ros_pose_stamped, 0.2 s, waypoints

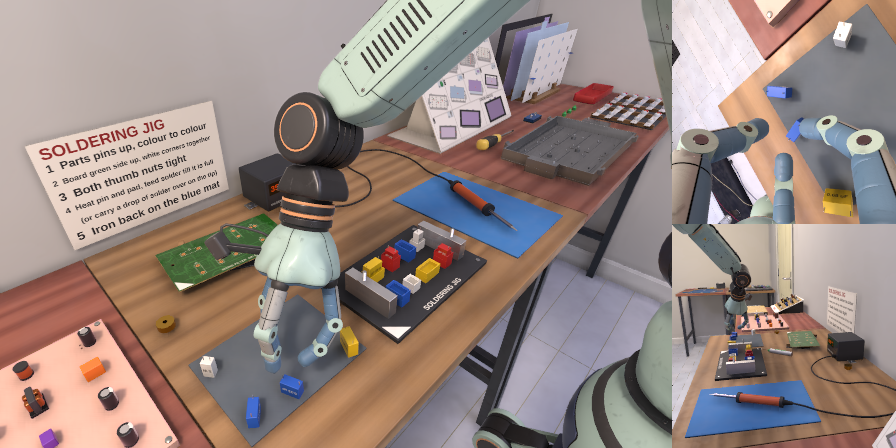R 326 307 892, -14 45 -88, 27 -84 -47, 32, tips 0 -24 147, 21 12 147, -21 12 147. Base. Camera 81 491 1269, 55 -62 -56, -76 -65 -2
pose: {position: {x: 0.3257, y: 0.3071, z: 0.8925}, orientation: {x: -0.959, y: -0.149, z: 0.038, w: 0.239}}
gripper: {position: 0.0325}
thumb: {thumb_x: 0.0000, thumb_y: -0.0239, thumb_z: 0.1466}
index: {index_x: 0.0212, index_y: 0.0123, index_z: 0.1467}
middle: {middle_x: -0.0210, middle_y: 0.0120, middle_z: 0.1470}
base: {forward: 0.0000, left: 0.0000, turn_left: 0.000}

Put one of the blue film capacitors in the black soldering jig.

pose: {position: {x: 0.3228, y: 0.3100, z: 0.8865}, orientation: {x: -0.959, y: -0.149, z: 0.038, w: 0.239}}
gripper: {position: 0.0398}
thumb: {thumb_x: 0.0000, thumb_y: -0.0279, thumb_z: 0.1467}
index: {index_x: 0.0242, index_y: 0.0143, index_z: 0.1468}
middle: {middle_x: -0.0240, middle_y: 0.0140, middle_z: 0.1470}
base: {forward: -0.0002, left: 0.0000, turn_left: 0.000}
